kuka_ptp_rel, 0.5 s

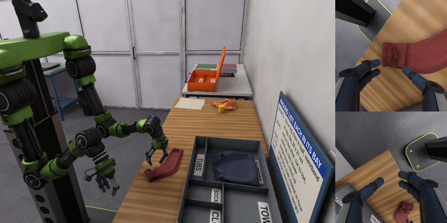R joints -4 -6 139 -18 -95 -160, 421 -234 192, 0 0 -100, -91 42 0, 30, tips 0 -24 145, 12 23 147, -12 23 146. L joints -16 12 100 -19 -99 -131, 513 97 94, -23 -18 -96, 75 59 -29, 46, tips 0 32 146, 12 -31 146, -12 -31 147. Torso joints 648. Base. Camera 839 -819 849, -23 88 -42, 97 24 -5

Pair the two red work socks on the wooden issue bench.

R: PTP_REL {A1 0.00, A2 0.06, A3 -0.10, A4 0.00, A5 0.01, A6 0.00}
L: PTP_REL {A1 -12.11, A2 -7.86, A3 5.82, A4 -19.10, A5 6.58, A6 9.89}
